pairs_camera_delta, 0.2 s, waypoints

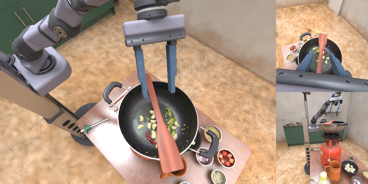R 53 -5 366, 13 91 38, -98 18 -9, 60. Camera 912, 1 -44 -90

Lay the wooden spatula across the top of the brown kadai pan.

done
